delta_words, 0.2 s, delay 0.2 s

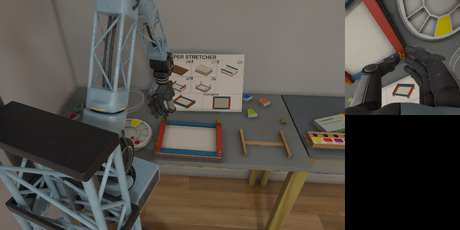R -47 778 999, 1 100 0, -78 0 63, 11, tips 0 -19 176, 30 16 178, 0 16 178, -30 16 179. Base. Camera 864, 0 62 78, 100 0 0

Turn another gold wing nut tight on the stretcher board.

R down 17 cw 6 close 1t500501501i500500500m500500500r500499499 B500500500
